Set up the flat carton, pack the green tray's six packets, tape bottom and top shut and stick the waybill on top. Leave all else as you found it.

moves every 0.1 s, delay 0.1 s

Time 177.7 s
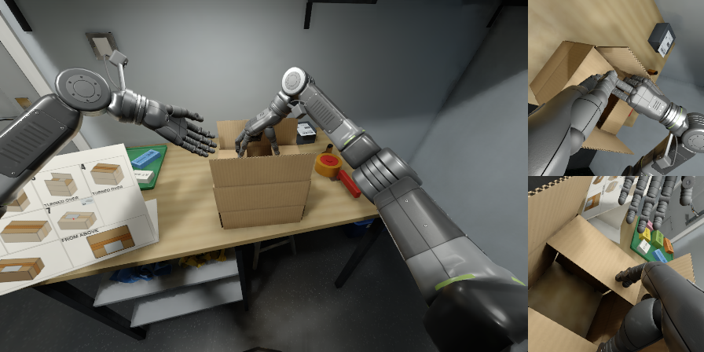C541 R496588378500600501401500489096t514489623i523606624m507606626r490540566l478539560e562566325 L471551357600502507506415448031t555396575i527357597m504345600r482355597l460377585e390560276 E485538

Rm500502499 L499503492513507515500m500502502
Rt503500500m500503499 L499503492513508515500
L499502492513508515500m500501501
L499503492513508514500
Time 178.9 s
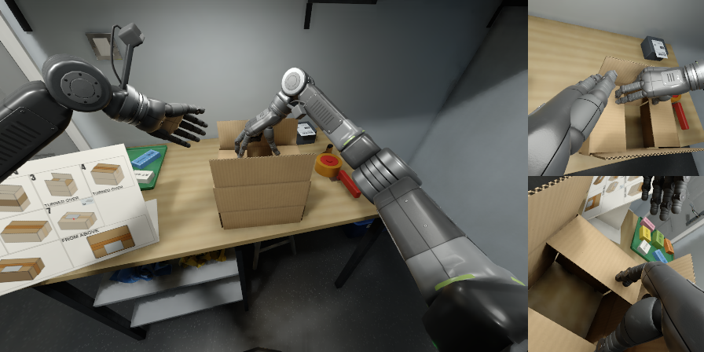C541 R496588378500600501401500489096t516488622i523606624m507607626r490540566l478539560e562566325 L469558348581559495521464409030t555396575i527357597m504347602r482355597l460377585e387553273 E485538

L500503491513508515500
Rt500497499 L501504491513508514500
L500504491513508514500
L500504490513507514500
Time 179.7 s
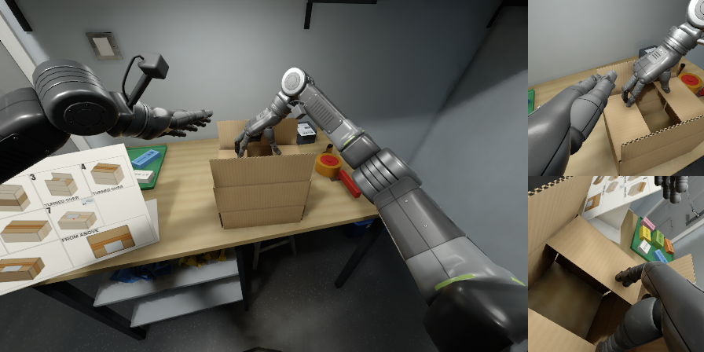C541 R496588378500600501401500489096t516484621i523606624m506607625r490540566l478539560e562566325 L468562342551586508507505400030t555396575i527357597m504347602r482355597l460377585e384550270 E485538

L502506491513507514500
L502506491514506513500
Rt499500500m500500501 L503506492514506513500e495499495
Rt499499500 L503507492514506513500
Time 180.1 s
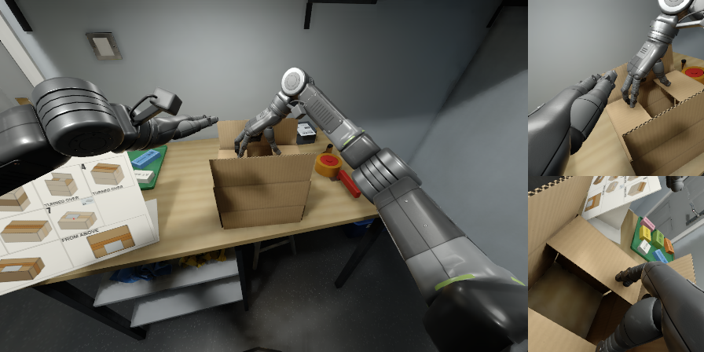C541 R496588378500600501401500489096t515484620i523606624m506607625r490540566l478539560e562566325 L468565339536591521495524403030t555396575i527357597m504347602r482355597l460377585e382550268 E485538

L503507492514505512500
L504509492515505512500
Rt499500500 L505509493515505511500
L506510494516504510500
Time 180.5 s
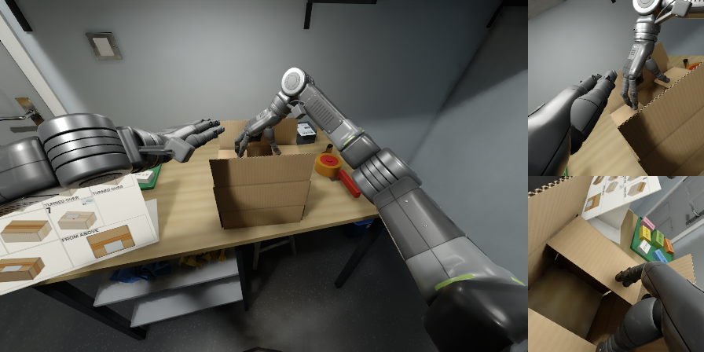C541 R496588378500600501401500489096t515484621i523606624m506607625r490540566l478539560e562566325 L469568337522590537483541410030t555396575i527357597m504347602r482355597l460377585e381551267 E485538

L507511495516503509500
L509513496517502508500
Rm501500500 L511514497518502507500
Rt499501500 L512516499520501505500e506528504
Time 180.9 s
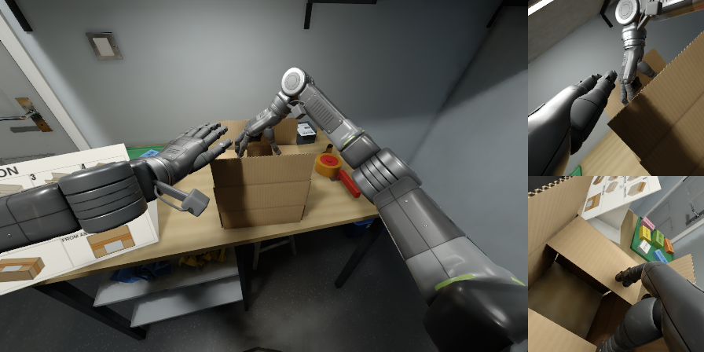C541 R496588378500600501401500489096t515484621i523606624m506607626r490540566l478539560e562566325 L470572336514583553475555421030t555396575i527357597m504347602r482355597l460377585e382556268 E485538

Rm501499500 L513516500520501503500
L514517501521500502500
L514518501520500502500
L512520501518500502500
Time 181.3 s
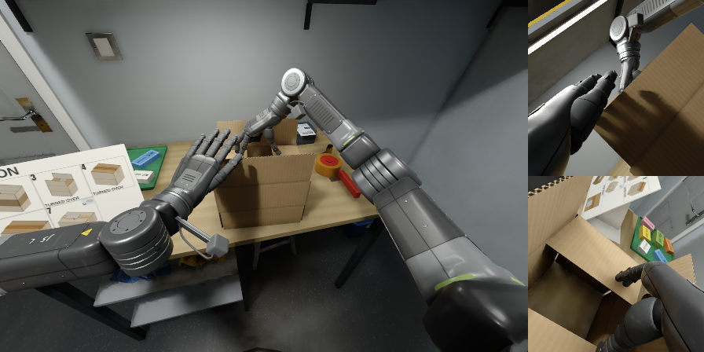C541 R496588378500600501401500489096t515484620i523606624m506607625r490540566l478539560e562566325 L476579337511564576470575441030t555396575i527357597m504347602r482355597l460377585e386573270 E485538

L509517500513500502500
L505509500507500501500
L502502500503500500500
hold
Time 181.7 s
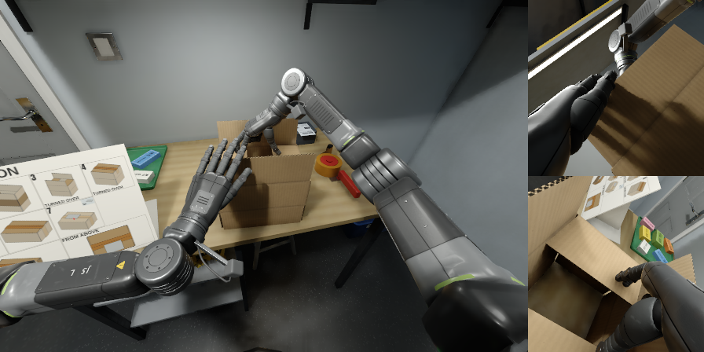C541 R496588378500600501401500489096t515484620i523606624m506607625r490540566l478539560e562566325 L479584338510552585469582453030t555396575i527357597m504347602r482355597l460377585e389581269 E485538

hold
L500503502e500499501
L501508505e502501502
L501510508
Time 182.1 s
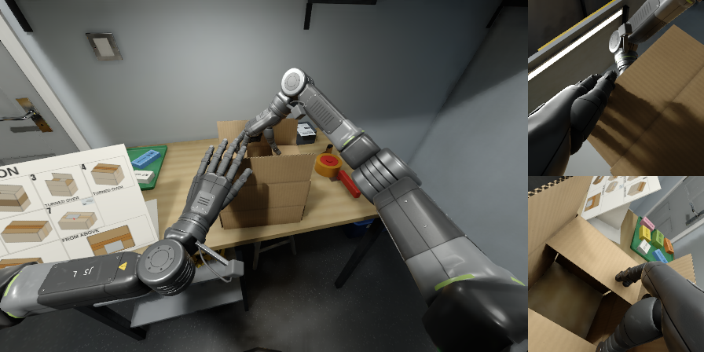C541 R496588378500600501401500489096t515484620i523606624m506607625r490540566l478539560e562566325 L479584338510552585469583453030t555396575i527357597m504347602r482355597l460377585e389581269 E485538

Rt498501500 L501509510500499500500
L500505513501499500500
L499503516502500500500
Rt499500500 L498503519503500501500l500501501
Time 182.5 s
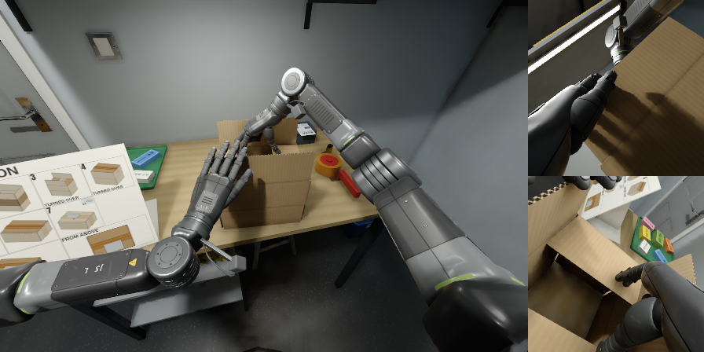C541 R496588378500600501401500489096t514484620i523606624m506607625r490540566l478539560e562566325 L479588343509551585469583454030t555396575i526355595m504347602r482355597l460377585e390583270 E485538

Rm500498500 L497505521503500501500l500501501
L497508522504500501500l500501500e505503503
Rt502500500 L497510522504500500500l500500499e505504502
L496513518503500500500i500503504l500501500
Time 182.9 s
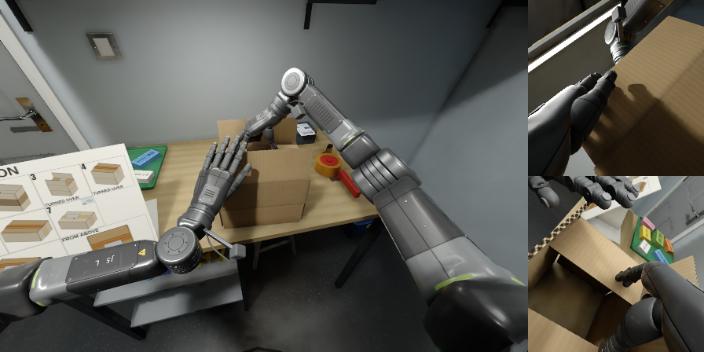C541 R496588378500600501401500489096t511484620i523606624m506606625r490540566l478539560e561566325 L478589351509546589468586459031t555396575i527354594m504347602r482355597l460377585e392584271 E485538

Rt504500501m501499501 L495516512502500501500l499500500
Rt504499501 L493518503r501501501l500501502
Rt504499500m500499501 L492521496498499500500i501505507
Rt504500500 L492521490496499499500i501506507l500501502
